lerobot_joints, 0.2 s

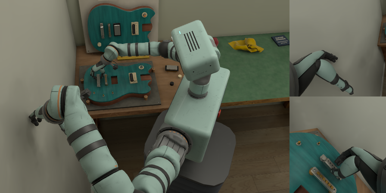R joints 45 45 -43 66 -123 57 148, 586 -266 75, 0 0 -100, 83 56 0, 18, tips 12 26 104, 15 57 105, 4 57 106. L joints 17 123 21 109 144 -94 61, 347 344 544, 0 0 -100, -100 0 0, 81, tips 13 10 103, 18 -89 104, 4 -90 105. Torso joints 396. Base. Camera -67 665 1223, 24 -60 -76, -92 -39 2
{"right_j1.pos": 45.3, "right_j2.pos": 44.8, "right_j3.pos": -43.1, "right_j4.pos": 66.4, "right_j5.pos": -123.0, "right_j6.pos": 56.5, "right_j7.pos": 147.8, "right_grip.pos": 23, "right_thumb_x.pos": 12.4, "right_thumb_y.pos": 26.2, "right_thumb_z.pos": 104.0, "right_index_x.pos": 15.5, "right_index_y.pos": 57.3, "right_index_z.pos": 105.0, "right_middle_x.pos": 3.9, "right_middle_y.pos": 56.9, "right_middle_z.pos": 105.7, "left_j1.pos": 17.2, "left_j2.pos": 122.8, "left_j3.pos": 21.3, "left_j4.pos": 108.5, "left_j5.pos": 144.4, "left_j6.pos": -94.4, "left_j7.pos": 60.9, "left_grip.pos": 100, "left_thumb_x.pos": 12.7, "left_thumb_y.pos": 10.3, "left_thumb_z.pos": 103.3, "left_index_x.pos": 17.8, "left_index_y.pos": -89.1, "left_index_z.pos": 104.3, "left_middle_x.pos": 3.7, "left_middle_y.pos": -89.6, "left_middle_z.pos": 105.5, "t1.pos": 395.9, "forward.pos": 0.0, "left.pos": 0.0, "turn_left.pos": 0.0}

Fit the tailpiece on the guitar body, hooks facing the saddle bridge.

{"right_j1.pos": 46.7, "right_j2.pos": 48.6, "right_j3.pos": -42.8, "right_j4.pos": 70.7, "right_j5.pos": -119.5, "right_j6.pos": 60.8, "right_j7.pos": 142.7, "right_grip.pos": 42, "right_thumb_x.pos": 12.4, "right_thumb_y.pos": 17.1, "right_thumb_z.pos": 104.0, "right_index_x.pos": 15.9, "right_index_y.pos": 64.7, "right_index_z.pos": 105.3, "right_middle_x.pos": 3.9, "right_middle_y.pos": 63.2, "right_middle_z.pos": 105.0, "left_j1.pos": 17.0, "left_j2.pos": 122.8, "left_j3.pos": 21.3, "left_j4.pos": 108.5, "left_j5.pos": 144.4, "left_j6.pos": -94.3, "left_j7.pos": 60.8, "left_grip.pos": 100, "left_thumb_x.pos": 12.7, "left_thumb_y.pos": 10.4, "left_thumb_z.pos": 103.3, "left_index_x.pos": 17.8, "left_index_y.pos": -89.1, "left_index_z.pos": 104.3, "left_middle_x.pos": 3.4, "left_middle_y.pos": -89.6, "left_middle_z.pos": 105.2, "t1.pos": 396.0, "forward.pos": 0.2, "left.pos": 0.1, "turn_left.pos": 0.0}
